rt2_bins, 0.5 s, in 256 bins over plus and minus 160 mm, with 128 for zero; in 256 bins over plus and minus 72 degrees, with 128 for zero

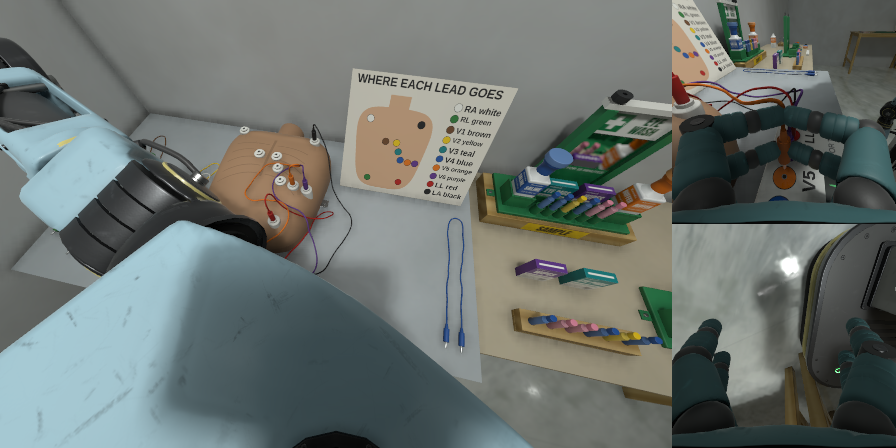R -52 -291 429, -5 0 -100, -5 100 0, 112, tips 19 -66 131, 19 66 131, -19 66 131, -19 -66 131. L 103 273 885, 61 -78 -10, -79 -61 -2, 0, tips 19 5 107, 19 -5 107, -19 -10 107, -19 11 108. Base. Head 40 62. Camera 98 42 1359, 36 30 -88, 64 -77 0

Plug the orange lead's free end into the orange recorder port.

0 128 128 128 128 128 128 0 128 128 128 128 128 128 128 128 128 128 128 128 127 129 118 128 128 128 255 128 128 128 128 128 128 128 128 128 128 128 128 128 128 128 128 128
